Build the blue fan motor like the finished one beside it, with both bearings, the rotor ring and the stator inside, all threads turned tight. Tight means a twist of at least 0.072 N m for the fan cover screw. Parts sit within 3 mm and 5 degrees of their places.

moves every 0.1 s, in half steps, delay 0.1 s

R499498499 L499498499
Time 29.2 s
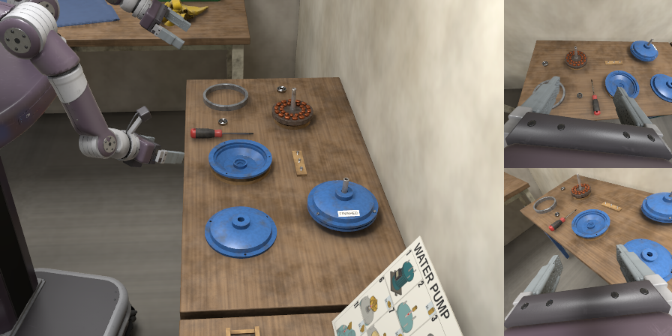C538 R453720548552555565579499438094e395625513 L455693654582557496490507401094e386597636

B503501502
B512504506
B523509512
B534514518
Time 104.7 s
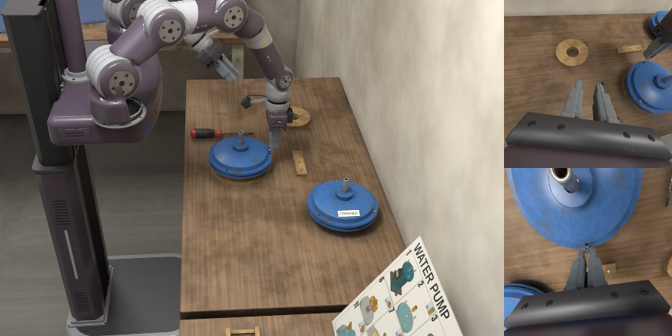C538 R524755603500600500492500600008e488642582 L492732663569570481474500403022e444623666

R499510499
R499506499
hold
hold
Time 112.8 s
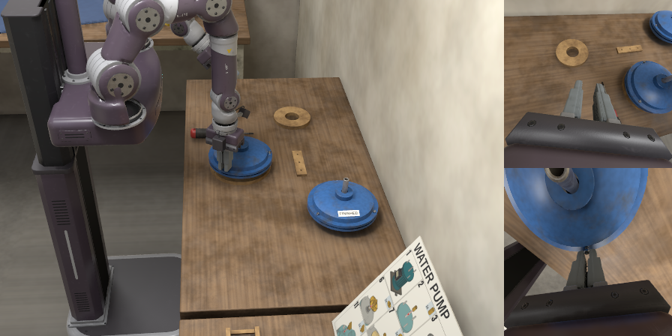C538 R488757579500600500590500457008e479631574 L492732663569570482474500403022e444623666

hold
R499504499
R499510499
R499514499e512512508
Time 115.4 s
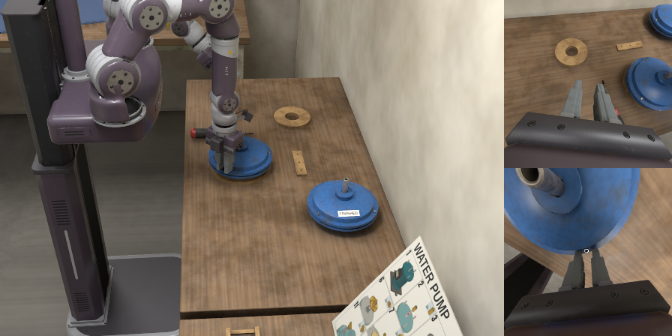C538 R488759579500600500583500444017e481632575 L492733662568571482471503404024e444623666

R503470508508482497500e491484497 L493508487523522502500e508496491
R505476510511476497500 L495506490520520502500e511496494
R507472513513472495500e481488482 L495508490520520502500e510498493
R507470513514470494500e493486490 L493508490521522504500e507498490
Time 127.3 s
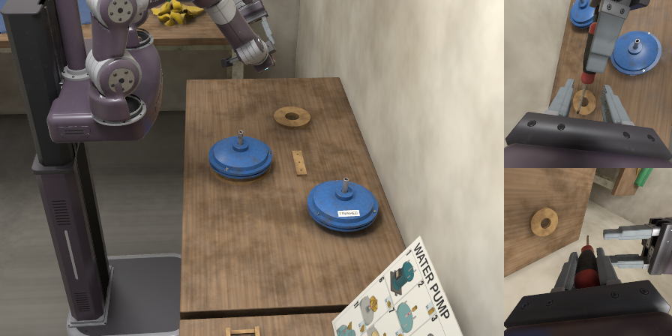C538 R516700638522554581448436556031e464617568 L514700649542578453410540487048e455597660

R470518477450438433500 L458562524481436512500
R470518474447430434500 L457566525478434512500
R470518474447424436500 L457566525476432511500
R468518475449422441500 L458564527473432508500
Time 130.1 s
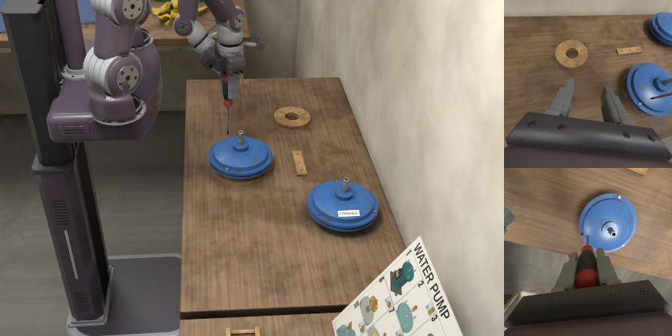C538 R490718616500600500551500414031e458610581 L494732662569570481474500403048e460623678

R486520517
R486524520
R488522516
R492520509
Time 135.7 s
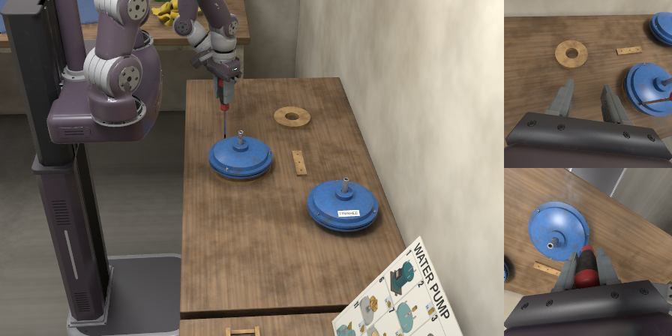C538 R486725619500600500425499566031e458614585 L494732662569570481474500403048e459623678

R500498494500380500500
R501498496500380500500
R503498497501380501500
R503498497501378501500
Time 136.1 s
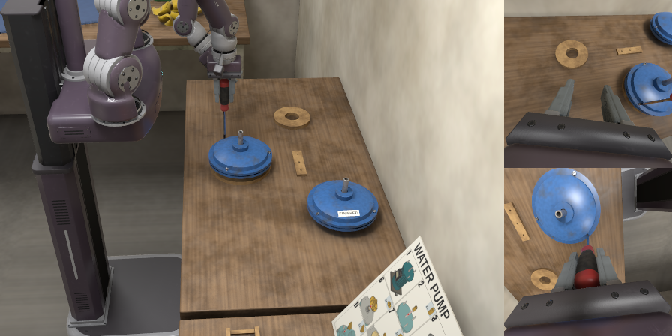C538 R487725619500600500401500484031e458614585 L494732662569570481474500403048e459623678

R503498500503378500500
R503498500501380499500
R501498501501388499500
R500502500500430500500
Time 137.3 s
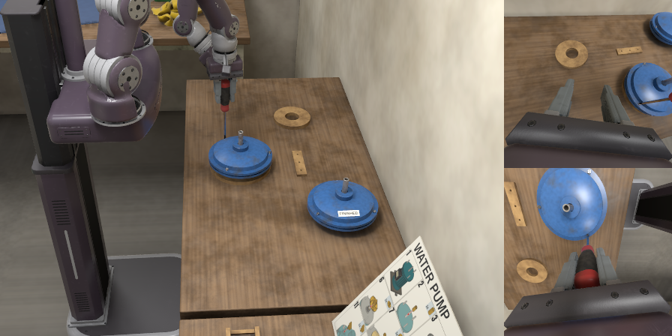C538 R487725619500600499401500483031e459614586 L494732662569570481474500403048e459623678

R494502500501620499500
R496502502501622501500
R496502502501620501500
R496502502501622499500
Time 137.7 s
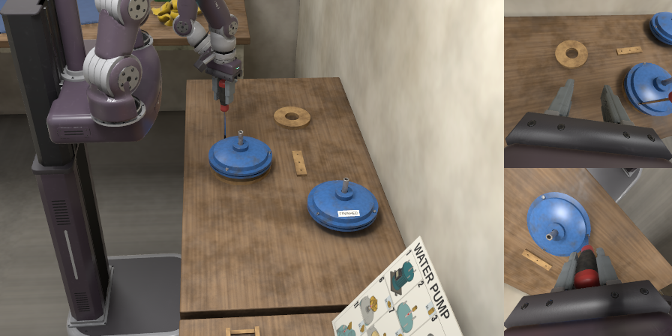C538 R486725619500600499424500565031e458614586 L494732662569570481474500403048e459623678

R496502502501620499500
R499502501503622500500
R501502501503622500500
R501502501501620499500
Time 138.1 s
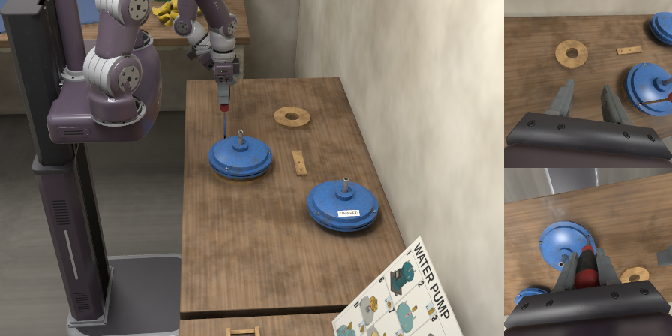C538 R486726620500600499490501599031e458614587 L494732662569570481474500403048e459623678

R501502501501620499500
R501502501501620499500
R503502500501620499500
R501502499501620499500
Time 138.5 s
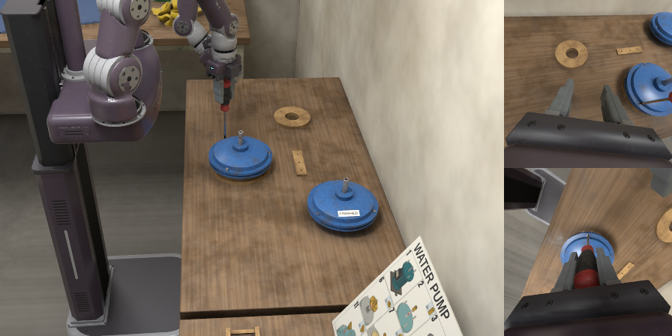C538 R486726621500600499576501564031e458614587 L494732662569570481474500403048e459623678

R503502497501622499500
R503502497501622499500
R503502497501614499500
R500502497501572499500
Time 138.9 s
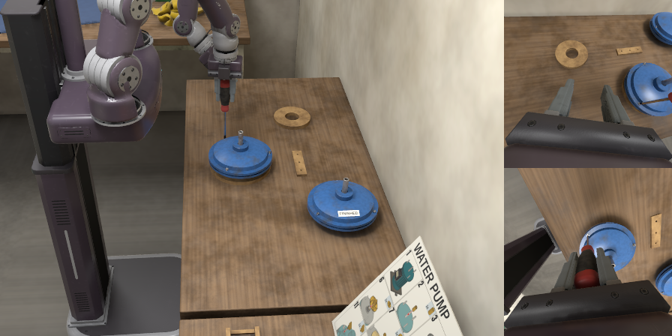C538 R487726621500600499599500483031e459614587 L494732662569570481474500403048e459623678

R499502499501530499500
R499502499
hold
hold
R499498499501494499500
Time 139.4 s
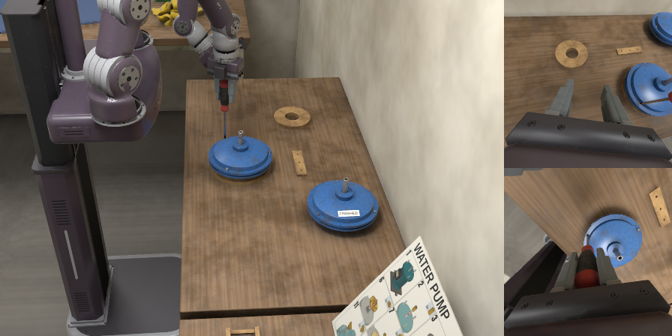C538 R487726621500600499593500462031e459615587 L494732662569570481474500403048e459623678

R499494499501482499500
R499492499503458500500
R496494499501432501500
R494498497500406500500
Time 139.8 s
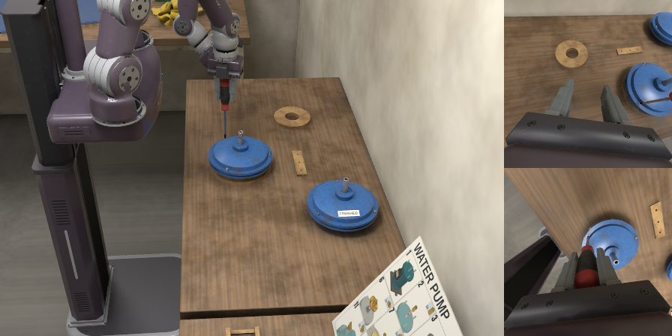C538 R487725621500600500599500484031e459614587 L494732662569570481474500403048e459623678

R494500497500390500500
R494500497501382501500
R494498497501378501500
R494498497500378500500
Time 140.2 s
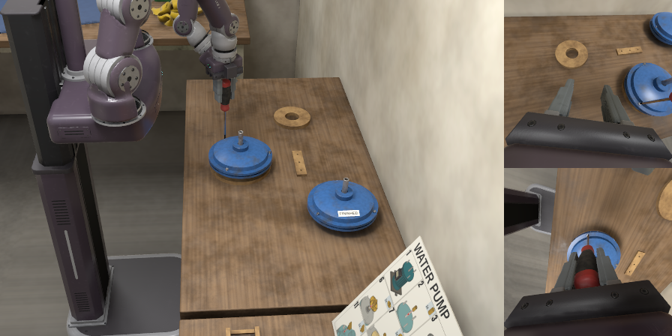C538 R486725621500600500580500560031e458614587 L494732662569570481474500403048e459623678

R496498496500378500500
R497498494501380501500
R497498494501380501500
R497498494500380500500
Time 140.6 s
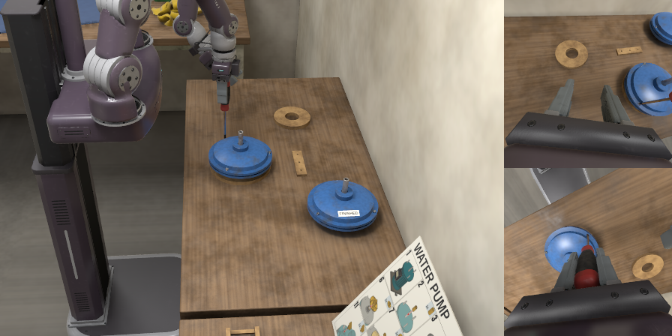C538 R486725620500600500515500599031e458613587 L494732662569570481474500403048e459623678

R497498494500378500500
R498498493500380500500
R498498493501378501500
R501498493501380501500
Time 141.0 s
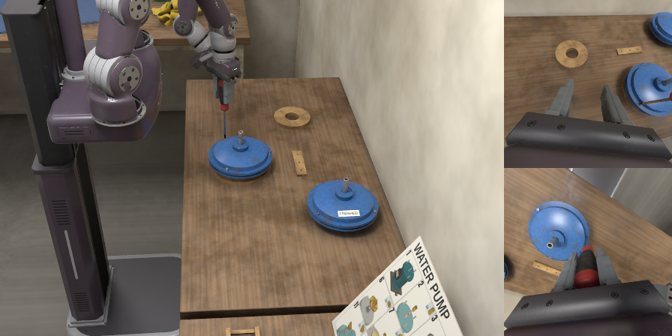C538 R486725619500600500424500566031e458613586 L494732662569570481474500403048e459623678

R501498496500380500500
R503498497500378500500
R503498497500380500500
R503498497503380500500
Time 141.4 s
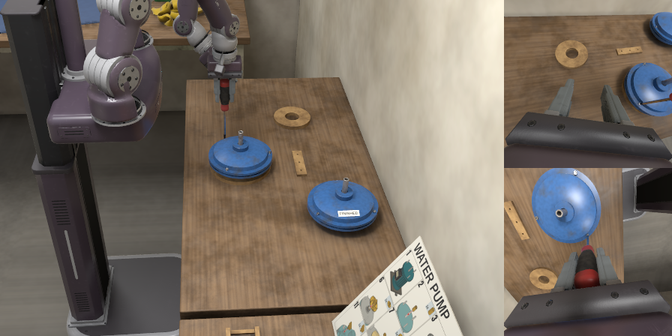C538 R487725619499600500401499483031e459613586 L494732662569570481474500403048e459623678

R501498499503378500500
R501498499500380500500
R500500500500388500500
R500502500500426500500
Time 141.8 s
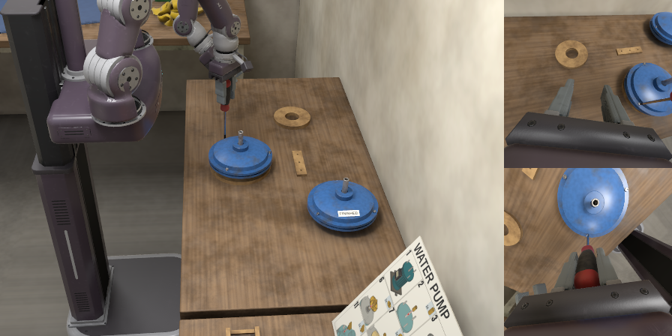C538 R487725619500600499450499413031e459613586 L494732662569570481474500403048e459623678

R499504499501482499500
R497502497501544499500
R496502496500592500500
R496502496500614500500
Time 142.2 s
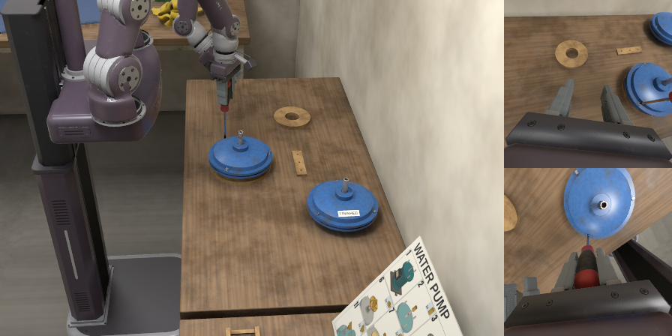C538 R487726619500600500457500410031e459614586 L494732662569570481474500403048e459623678

R493502496500620500500
R494502497500622500500
R493502499500622500500
R494502500500622500500
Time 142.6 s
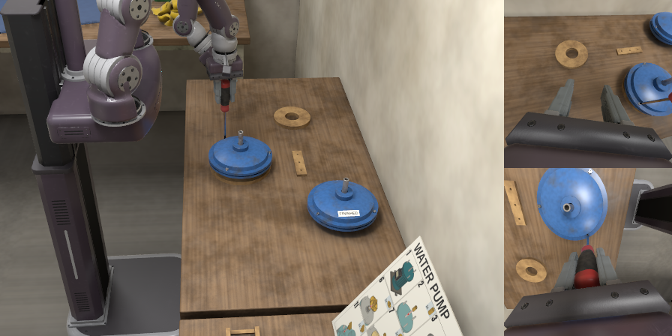C538 R487726619500600499401500483031e459614586 L494732662569570481474500403048e459623678

R494502500501620499500
R494502500503622500500
R496502502503622500500
R497502503501620501500
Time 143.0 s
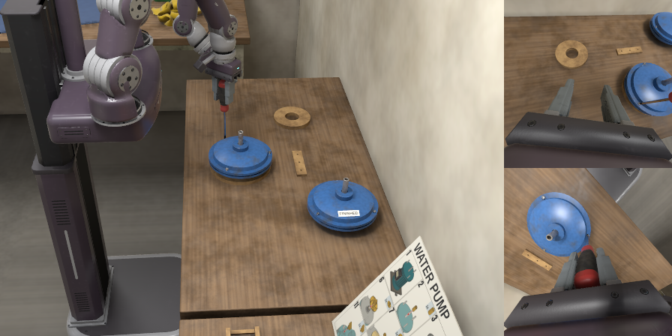C538 R486726619500600499417501556031e458613587 L494732662569570481474500403048e459623678

R497502503500620500500
R499502501501622499500
R499502501501622499500
R501502501503620500500
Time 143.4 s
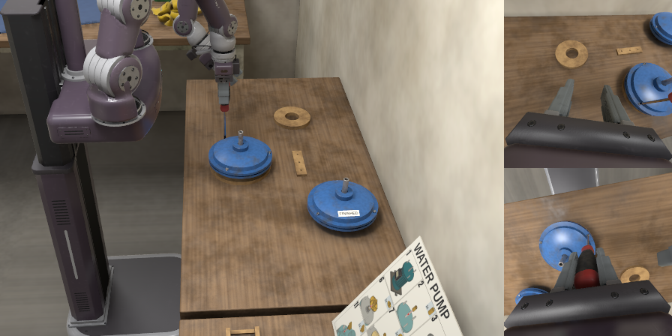C538 R486726620500600499501501600031e458614587 L494732662569570481474500403048e459623678

R501502501501620499500
R501502501501620499500
R503502500501620499500
R504502498501622499500
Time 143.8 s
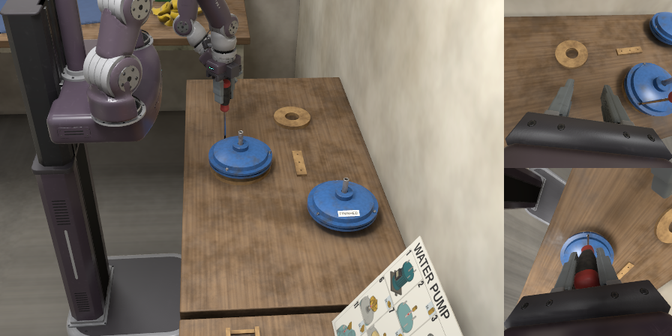C538 R486726621500600499576500565031e459614588 L494732662569570481474500403048e459623678

R503502497501622499500
R503502497501622499500
R503502497501612499500
R500502497501572499500
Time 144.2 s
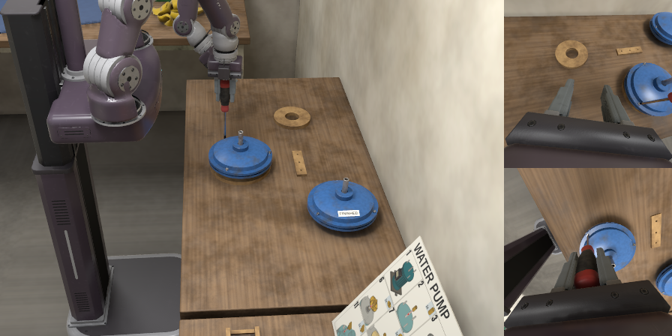C538 R487726621500600499600500493031e459614588 L494732662569570481474500403048e459623678

hold
R499502499501506499500
hold
hold
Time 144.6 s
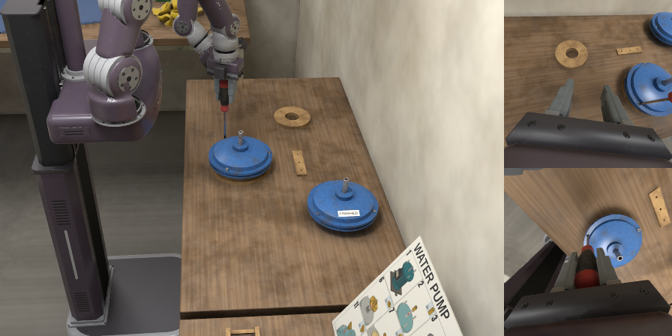C538 R487726621500600499593500462031e459614587 L494732662569570481474500403048e459623678

R499498499500494500500
R499494499500484500500
R499492499503458500500
R496496499503432500500
R494498497500406500500
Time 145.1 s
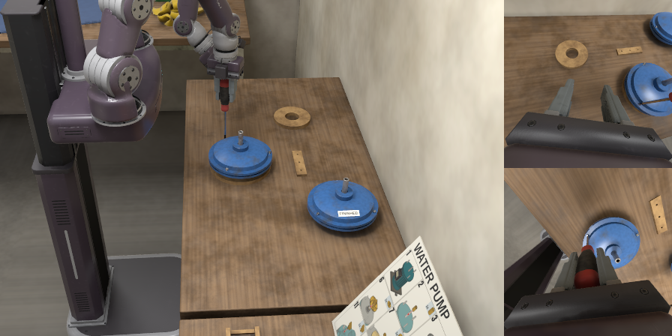C538 R487725621500600499596500471031e459614587 L494732662569570481474500403048e459623678

R494500497500388500500
R494498497501382501500
R494498497501382501500
R496498496500380500500
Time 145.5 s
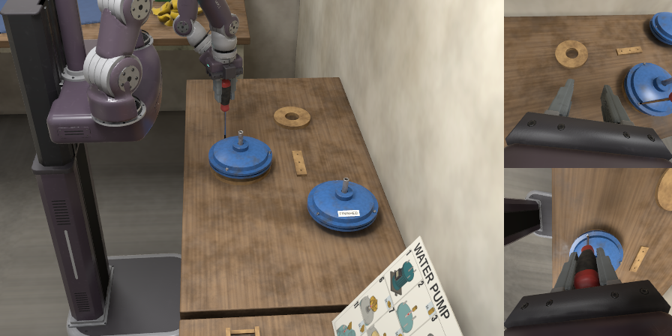C538 R487725621500600500591500542031e459613587 L494732662569570481474500403048e459623678

R496498496500378500500
R496498496500380500500
R497498494500378500500
R497498494501380501500
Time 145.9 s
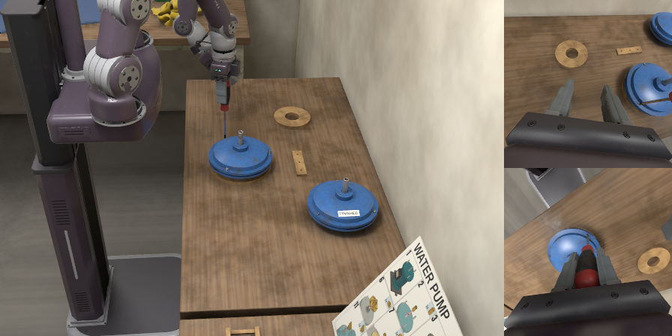C538 R486725620500600500526500597031e458613587 L494732662569570481474500403048e459623678

R498498493501378501500
R498498493500380500500
R500498494500378500500
R501498496500380500500
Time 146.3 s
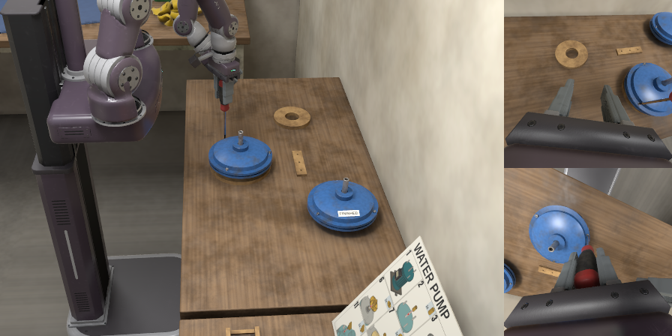C538 R486725619500600500433500574031e459613586 L494732662569570481474500403048e459623678

R501498496500380500500
R501498496500380500500
R501498496500380500500
R503498497501380501500
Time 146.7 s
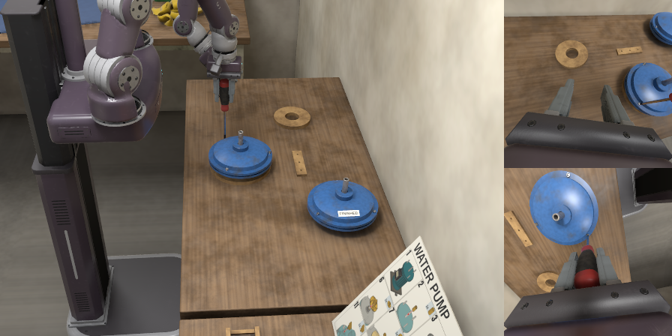C538 R487725619500600500400500494031e459613586 L494732662569570481474500403048e459623678

R501498499501380501500
R503498500503378500500
R501500501501388499500
R500502500500430500500
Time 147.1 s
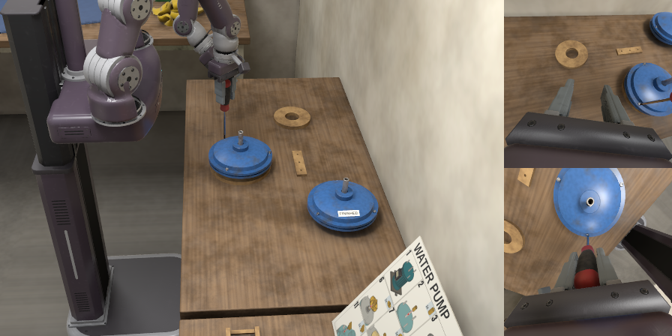C538 R487725619499600500442500419031e460613586 L494732662569570481474500403048e459623678

R499504499500482500500
R496502496501544499500
R494502495501592499500
R496502496500616500500
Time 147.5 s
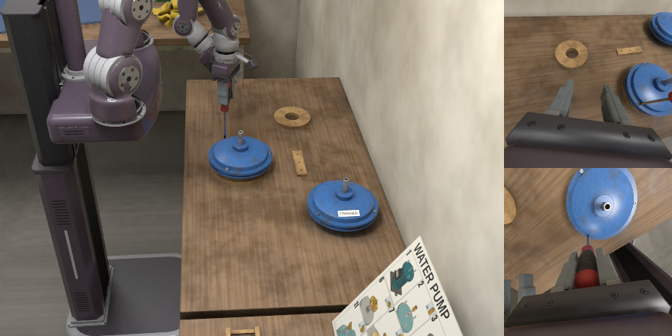C538 R487726619500600500457500410031e460613587 L494732662569570481474500403048e459623678

R494502497500620500500
R494502497500620500500
R493502499500620500500
R494502500500620500500
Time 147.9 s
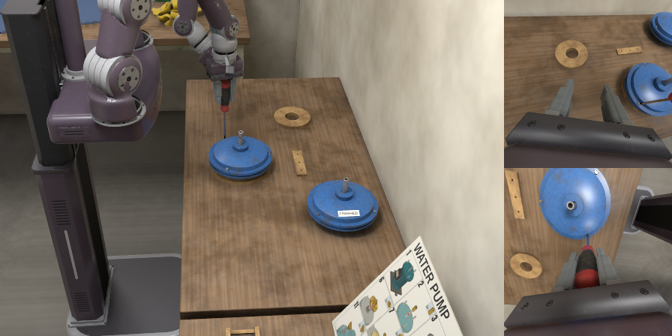C538 R487726619500600500404500473031e459613587 L494732662569570481474500403048e459623678

R494502500500622500500
R494502500503622500500
R496502502501620499500
R496502502501622499500
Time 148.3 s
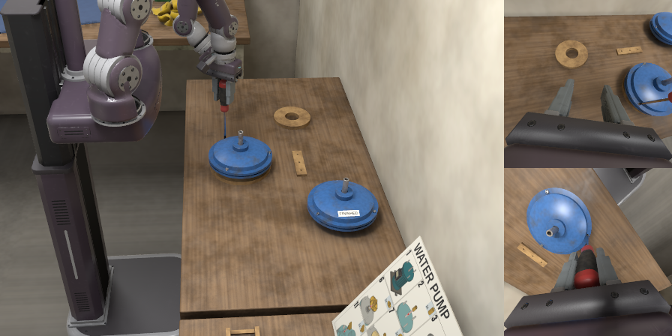C538 R486726619500600499417501556031e459613587 L494732662569570481474500403048e459623678

R499502501503622500500
R499502501503622500500
R500502503501622499500
R500502503501622499500
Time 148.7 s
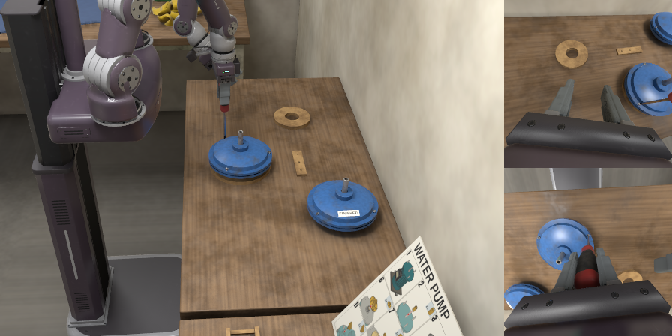C538 R486726620500600500489500599031e459613587 L494732662569570481474500403048e459623678

R501502501501620499500
R503502500501620499500
R503502500501622499500
R503502500501622499500
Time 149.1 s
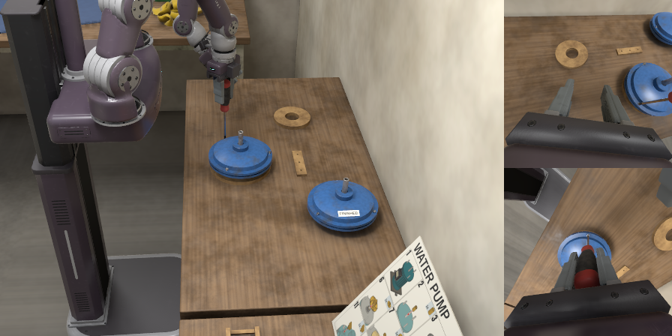C538 R486726621500600499561501579031e459614588 L494732662569570481474500403048e459623678

R503502497501620499500
R503502497501622499500
R501502496501614499500
R500502497501574499500
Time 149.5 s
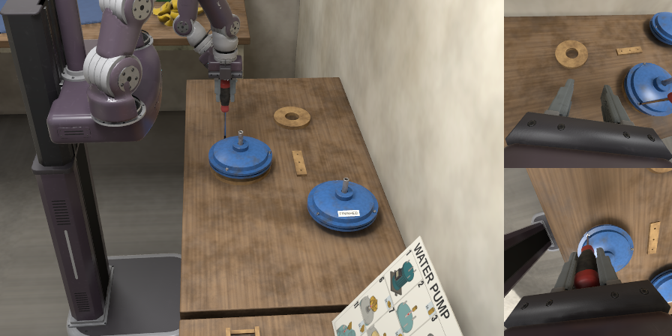C538 R487726621500600499600500493031e460614588 L494732662569570481474500403048e459623678

hold
hold
hold
R499498499501496499500
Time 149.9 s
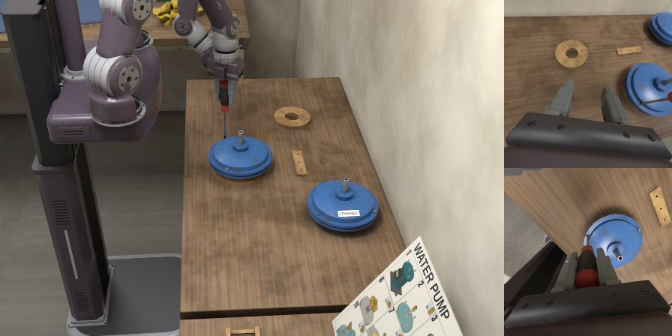C538 R487726621500600499592500462031e460614588 L494732662569570481474500403048e459623678

R499494499501484499500
R499492499500458500500
R497494500501430501500
R496498499501406501500
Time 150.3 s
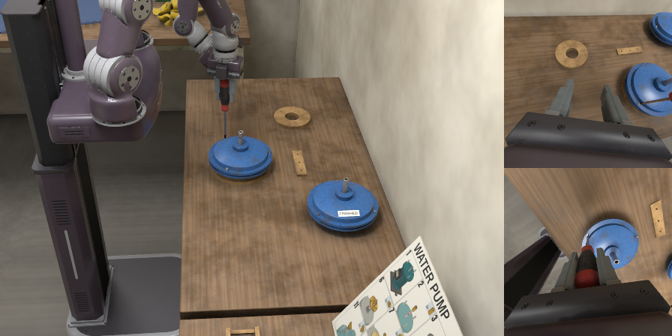C538 R487725621500600499599500483031e459614588 L494732662569570481474500403048e459623678

R494500497501390501500
R494500497500380500500
R494498497500380500500
R494498497501378501500
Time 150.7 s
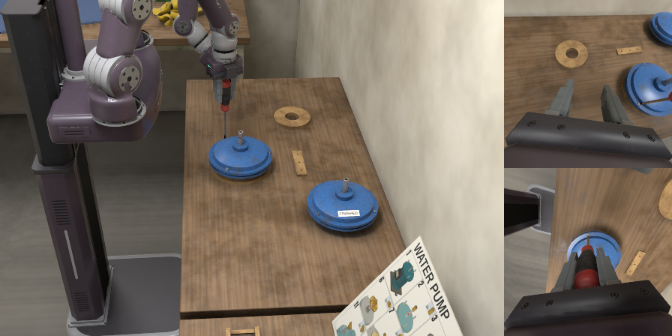C538 R487725621500600500586500550031e459613588 L494732662569570481474500403048e459623678

R496498496501380501500
R496498493501380501500
R496498493501380501500
R497498494500378500500
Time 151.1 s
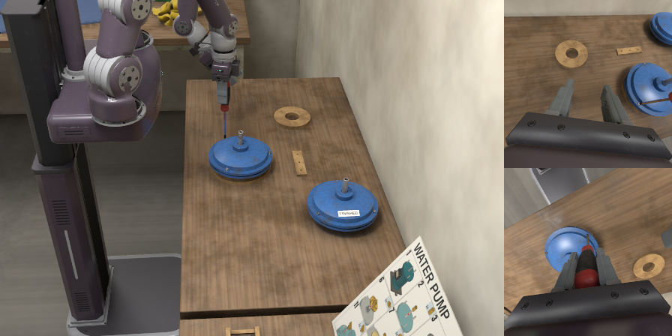C538 R486725620500600500504500600031e459613587 L494732662569570481474500403048e459623678

R497498494500380500500
R500498494500380500500
R500498494501378501500
R500498494501378501500
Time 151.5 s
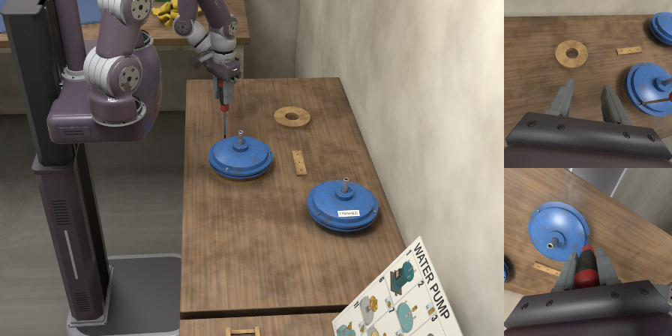C538 R486725619500600500425500567031e459613587 L494732662569570481474500403048e459623678

R500498494500378500500
R501498496500378500500
R503498497501380499500
R503498497503380500500
